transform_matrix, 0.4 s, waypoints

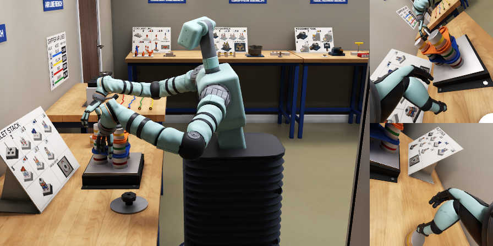R 618 -159 121, -4 5 -100, 73 68 1, 53, tips 12 7 104, 18 72 105, 3 72 105. L 479 333 162, 0 0 -100, -55 84 0, 58, tips 12 -4 105, 18 -74 105, 3 -74 105. Base. Camera 225 1801 707, -2 -96 -28, -100 2 0
right matrix: -0.683 0.729 -0.041 0.618 0.727 0.685 0.054 -0.159 0.067 0.007 -0.998 0.121; gripper: 0.053; thumb: 0.012 0.007 0.104; index: 0.018 0.072 0.105; middle: 0.003 0.072 0.105
left matrix: -0.837 -0.546 -0.001 0.479 -0.546 0.837 0.000 0.333 0.001 0.001 -1.000 0.162; gripper: 0.058; thumb: 0.012 -0.004 0.105; index: 0.018 -0.074 0.105; middle: 0.003 -0.074 0.105
base: 0.000 0.000 0.000

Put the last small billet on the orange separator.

right matrix: -0.685 0.728 0.002 0.626 0.728 0.685 0.001 -0.201 -0.001 0.002 -1.000 0.101; thumb: 0.012 0.006 0.104; index: 0.018 0.073 0.105
left matrix: -0.837 -0.546 -0.002 0.479 -0.546 0.837 0.001 0.333 0.001 0.002 -1.000 0.162; index: 0.018 -0.075 0.105; middle: 0.003 -0.075 0.105
